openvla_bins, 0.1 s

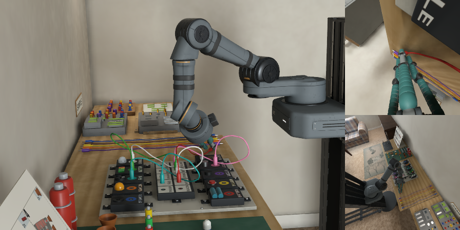R 133 105 1793, 33 39 86, -19 92 -35, 23. Camera 515, -3 -98 -21

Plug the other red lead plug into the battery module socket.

128 130 128 128 128 128 46
